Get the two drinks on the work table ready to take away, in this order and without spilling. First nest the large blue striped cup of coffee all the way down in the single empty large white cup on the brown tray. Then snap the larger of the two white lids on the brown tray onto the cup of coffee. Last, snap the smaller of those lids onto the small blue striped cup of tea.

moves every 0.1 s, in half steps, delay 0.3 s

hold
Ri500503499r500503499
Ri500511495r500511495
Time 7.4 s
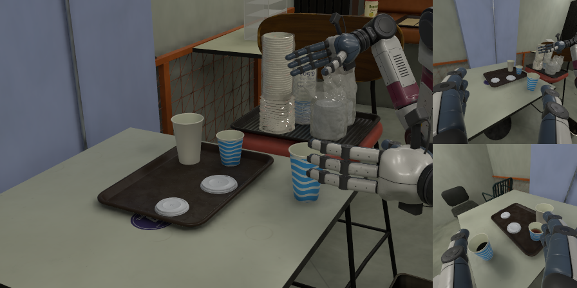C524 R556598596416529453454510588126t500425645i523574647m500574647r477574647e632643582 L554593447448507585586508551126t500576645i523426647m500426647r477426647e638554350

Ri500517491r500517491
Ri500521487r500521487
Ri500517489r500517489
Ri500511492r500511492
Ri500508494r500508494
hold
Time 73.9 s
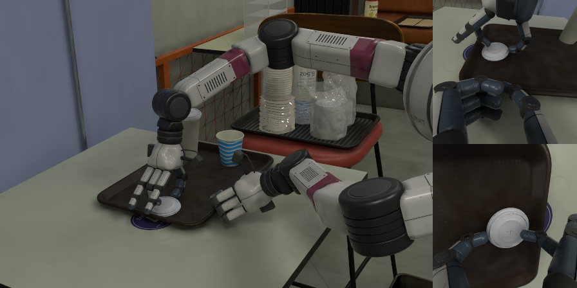C524 R466663543490598482452479415051t500464630i523603629m500532631r477603629e536582591 L498660532425552540547500588000t500500644i523489608m500489608r477489608e561614434

R496494495496500502500
Rt500506500
hold
hold
R493494494494500502500
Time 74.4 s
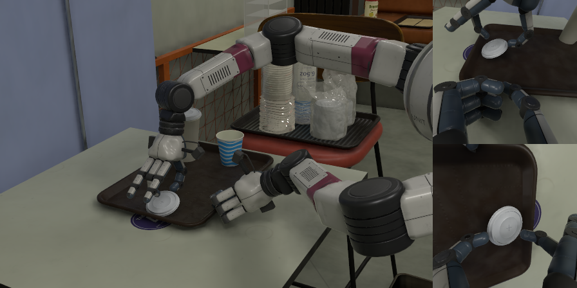C524 R466659542487596477453473416049t500465629i523603629m500532631r477603629e539581595 L498660532425552540547500588000t500499645i523489608m500489608r477489608e561614434

R492486490490500506500t500506501
R493480488486500508500
R493478488484500509500
R491480489482500509500
R492484490480500510500 Lt500508504
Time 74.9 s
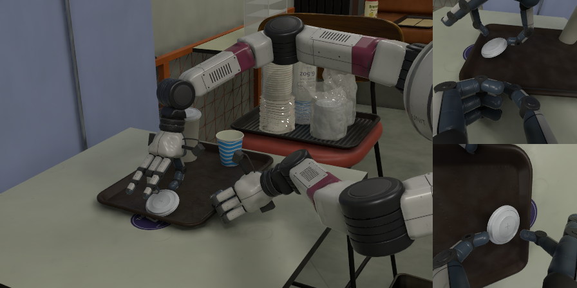C524 R465656542484595473454469417049t500466630i523603629m500532631r477603629e540580596 L498660532425552540547500588000t500499645i523489608m500489608r477489608e561614434

R494486490475500513500t500503501e521502526
R494488492472500516500t500501501e525504529
R495488493472500516500e527508528
R496492495476500514500t500498502e523510523
R497494497480500510500e518510518
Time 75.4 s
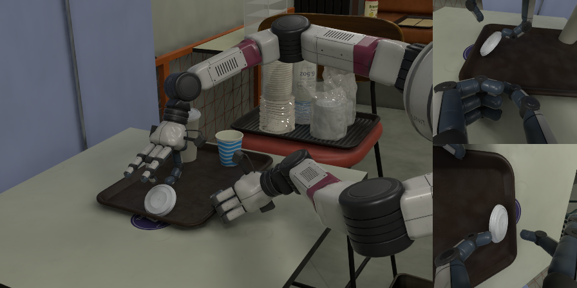C524 R464650539476587457458451424044t500470629i523603629m500532631r477603629e544581602 L498660532425552540547500588000t500499645i523489608m500489608r477489608e560614433

R496498500486500508500t500497502
R496500500t500497501 Lt500509504
R497502499496500502500t500496501
Rt500496501
R497504499498500501500
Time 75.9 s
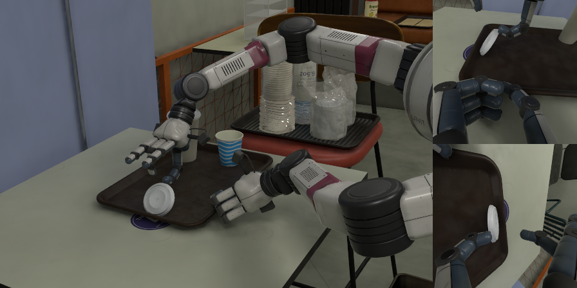C524 R463647538468576444463435433045t500469630i523603629m500532631r477603629e550583607 L498660532425552540547500588000t500499645i523489608m500489608r477489608e560614433

Rt500497501
hold
R498506501496500502500
R498504501493500503500t500498501
R500502500486500508500e511504511
R500500500480500510500
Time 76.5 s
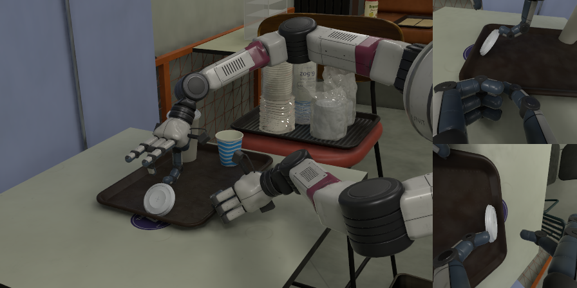C524 R463647538468575443463434434048t500466630i523603629m500532631r477603629e550583608 L498660532425552540547500588000t500499645i523489608m500489608r477489608e560614433

R499500503479500511500
R499502503480500510500e513512512
R498502501484500509500t500499501
R498502501490500506500
R498504501490500506500 Lt500509504
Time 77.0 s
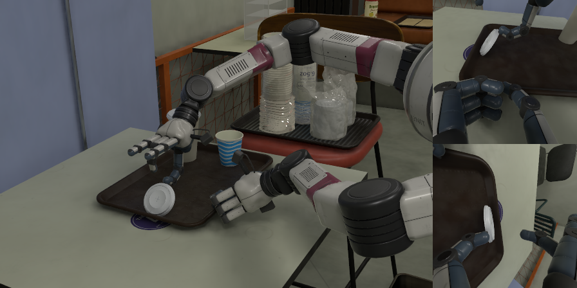C524 R464646539463566434468425443049t500466630i523603629m500532631r477603629e553585611 L498660532425552540547500588000t500500645i523489608m500489608r477489608e560614433

R499500498484500509500t500499501e507508506
R500502500484500509500
R498502501486500508500
R498502501489500505500t500499501
hold
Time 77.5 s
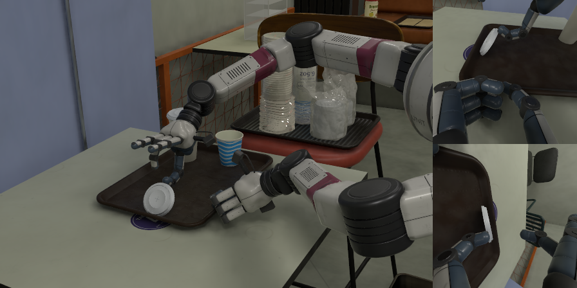C524 R464645539459555427473417452048t500466630i523603629m500532631r477603629e556587613 L498660532425552540547500588000t500500645i523489608m500489608r477489608e560614433

hold
hold
R498504501497500503500
R498502501493500505500e503502501
R499500503490500506500e503504501
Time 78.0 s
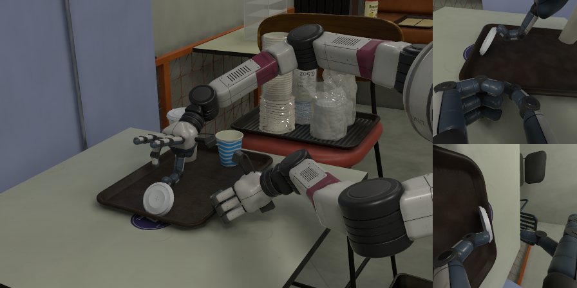C524 R464644539457548424476412458048t500467630i523603629m500532631r477603629e557589613 L498660532425552540547500588000t500500645i523489608m500489608r477489608e560614433

R499500503488500507500t500500499
R500504504487500505500
R499502503491500504500
Rt500500499
hold
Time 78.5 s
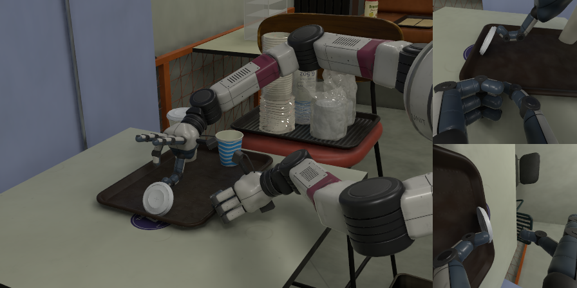C524 R464644539456542421480409463049t500466631i523603629m500532631r477603629e558590614 L498660532425552540547500588000t500500645i523489608m500489608r477489608e561613434

hold
hold
R497506497502500499500
R493508494504500498500
R492508492505500496500
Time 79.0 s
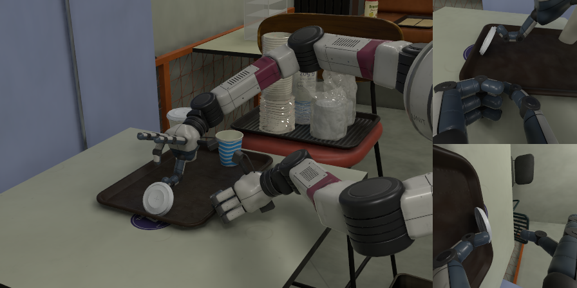C524 R464644539455538419482407467048t500466629i523603629m500532631r477603629e558590614 L498660532425552540547500588000t500500645i523489608m500489608r477489608e561613434

R493508494508500494500
R495510493514500492500
R494508490520500490500e478462483
R492508486526500485500e470446474
R490508487529500481500e467446468
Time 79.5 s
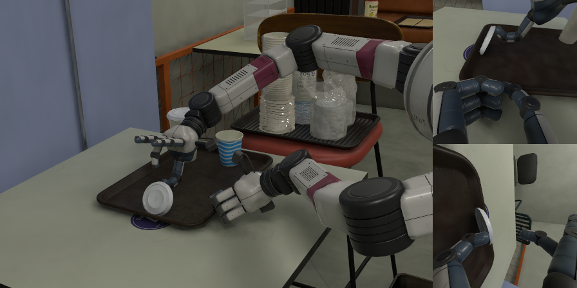C524 R463645538456542421480409464048t500466629i523603629m500532631r477603629e556589613 L498660532425552540547500588000t500500645i523489608m500489608r477489608e561613434

R492512490531500481500e465448462
R493514494533500480500e465450458
R494518496534500482500e466454455
R496520500534500482500e468462455
R499522503532500483500e468470455 Lt500508504
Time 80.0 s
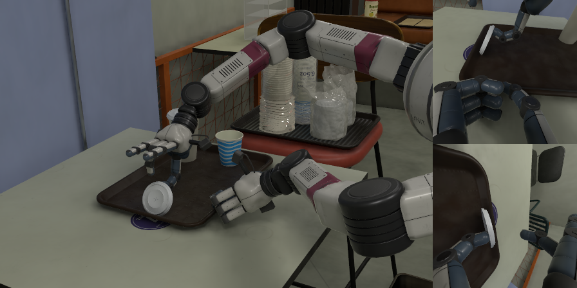C524 R462648535464566434468425442049t500466629i523603629m500532631r477603629e547576604 L498660532425552540547500588000t500500645i523489608m500489608r477489608e560614433

R498520501530500483500e472478458
R499518503523502486500e477486466
R498514501516502491500e484494476
R498506501508500494500
hold
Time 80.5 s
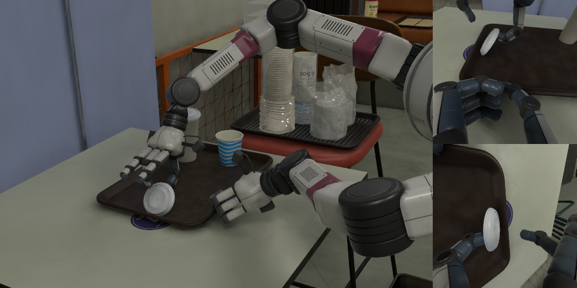C524 R462652535474585454459447426049t500466629i523603629m500532631r477603629e541569595 L498660532425552540547500588000t500500645i523489608m500489608r477489608e561614433

hold
hold
Rt500504499m500495499
hold
Rt500504500
Rt500505500m500495500
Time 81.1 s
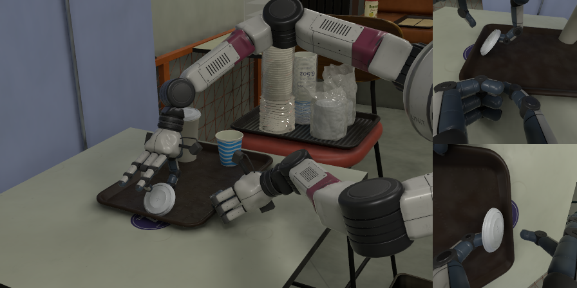C524 R462654535478589460457455422049t500466629i523603629m500532631r477603629e539568591 L498660532425552540547500588000t500500645i523489608m500489608r477489608e560614433

Rt500506500m500495500
Rm500495500
Rt500504500m500495500
Rt500503500m500495500
Rm500495500
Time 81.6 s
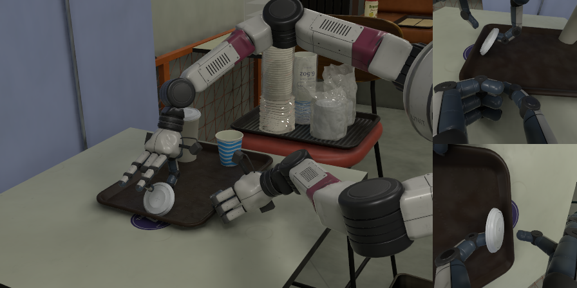C524 R462654535478589460457455422036t500472629i523603629m500525630r477603629e539568591 L498660532425552540547500588000t500500645i523489608m500489608r477489608e560614433

Rt500503500m500495500
Rt500504500m500495500
Rt500504500m500495500
Rt500504499m500495500
Rt500504499m500495500
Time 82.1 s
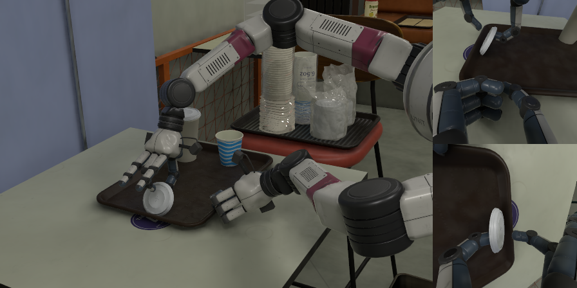C524 R462654535478589460457454422024t500476629i523603629m500518630r477603629e539568591 L498660532425552540547500588000t500500645i523489608m500489608r477489608e560614433

Rt500504499m500495500
Rt500504500m500495500
Rt500504500m500495500
Rt500504500m500495500
Rt500505500m500496500
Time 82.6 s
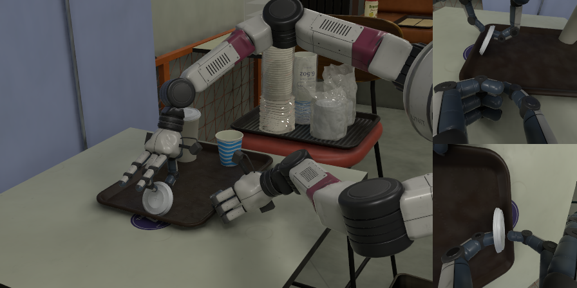C524 R462654535478589460457454422012t500481629i523603629m500511630r477603629e539568591 L498660532425552540547500588000t500500645i523489608m500489608r477489608e560614433

Rt500505500
Rt500500499m500499500
Rt500501498i500498502m500496497r500498502
Ri500495504m500495497r500495504
Rt500503498i500494505m500495497r500494505
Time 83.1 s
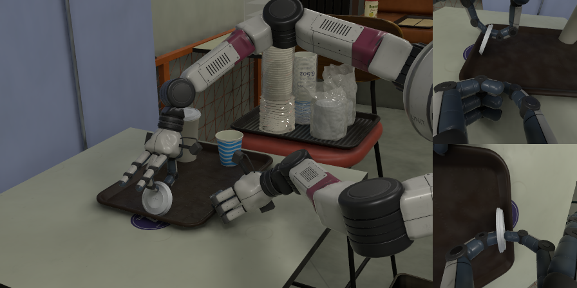C524 R462654535478589460457454422002t500486629i523603629m500506631r477603629e539568591 L498660532425552540547500588000t500500645i523489608m500489608r477489608e560614433

Rt500503499i500494505m500496498r500494505
Ri500494505r500494505
Ri500494504r500494504
Ri500497502r500497502
hold
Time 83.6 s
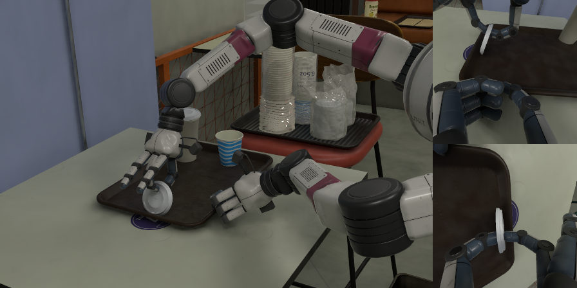C524 R462654535478589460457454422001t500486628i523597634m500505630r477597634e539568591 L498660532425552540547500588000t500500645i523489608m500489608r477489608e560614433

R498500501i500497502r500497502 L501512502
R500484504498502501500 L501496502
R505466511497504503500e524500531 L500478500
R518444527492508506500e547510563 L502456495
R533434543488510507500e570528586 L508446482500498500500t500498499
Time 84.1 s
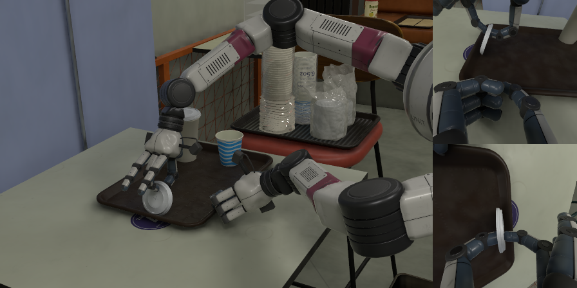C524 R462654535478589460457454422001t500486628i523592638m500505630r477592638e539568592 L498660532425552540547500588000t500500645i523489608m500489608r477489608e560614433

R547442563485514511500e594550602 L514456460500492500500t500494497
R557456576481516512500e612572603 L521470440500484500500
R562462583479516513500e622580590 L528476421500478500500
R562464583480516515500 L532476409500476500500
R564470582479516517500 L532474405500476500500
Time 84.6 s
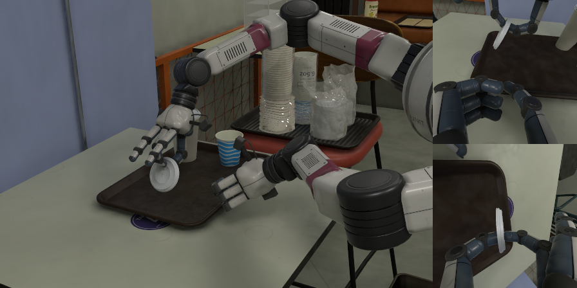C524 R468640544469584455454446430001t500487629i523589640m500505630r477589640e553573609 L499651528424553538545500589000t500504647i523489608m500489608r477489608e559608429

R564480577478518520500 L533476406499476498500
R560494573476520525500 L533476406499474498500e509494444
R558502567475522528500 L532474405500474500500t500499500e512496445
R557506565475522530500 L534474404500474500500e512494445
R557508565475522530500 L532476405497476499500e513492447
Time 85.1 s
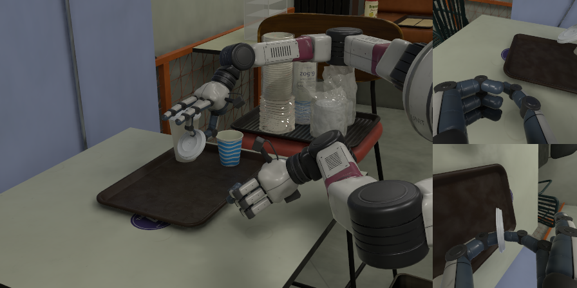C524 R484631565450568447454427449001t500487629i523589640m500505630r477589640e586594627 L508644505418553523527500596000t500501645i523489608m500489608r477489608e560605413

R555510564475522530500 L530476410497476499500
R551510561475522530500 L527478418500478500500
R548516558480524530500 L522484437500482500500
R544518555484524528500 L515490457500488500500
R543522556487528527500e565596411 L506494478
